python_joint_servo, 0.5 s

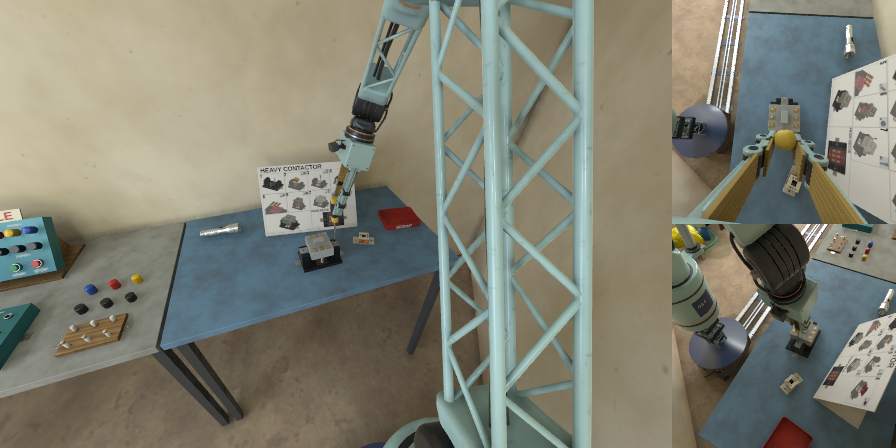R joints 13 28 105 21 50 -110, 740 -73 243, 3 27 -96, 99 -13 -1, 32. Torso joints 143. Base. Head -20 38. Camera 61 180 725, 74 -27 -61, -34 -94 0
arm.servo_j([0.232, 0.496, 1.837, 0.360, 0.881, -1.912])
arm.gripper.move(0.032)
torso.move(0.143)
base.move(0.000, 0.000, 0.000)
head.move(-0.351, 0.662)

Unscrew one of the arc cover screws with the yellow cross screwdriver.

arm.servo_j([0.197, 0.407, 2.003, 0.388, 0.589, -1.164])
arm.gripper.move(0.000)
